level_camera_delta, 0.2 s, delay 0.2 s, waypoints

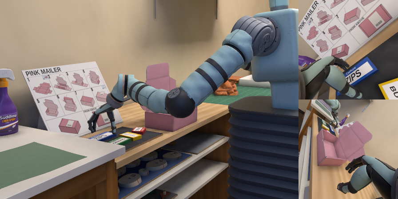R 251 312 1840, -18 98 -2, -98 -18 -12, 40, tips 13 13 105, 18 66 105, 4 66 105. L -171 391 1441, 0 100 0, 95 0 -33, 69, tips 12 2 105, 18 -80 105, 4 -80 105. Base. Camera 1196, 0 19 98, 100 0 0

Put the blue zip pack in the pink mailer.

R500500501501499500499t500500500i500501501m500500500 L494499511501522501499t501500499i500500500m500501500 B500500500
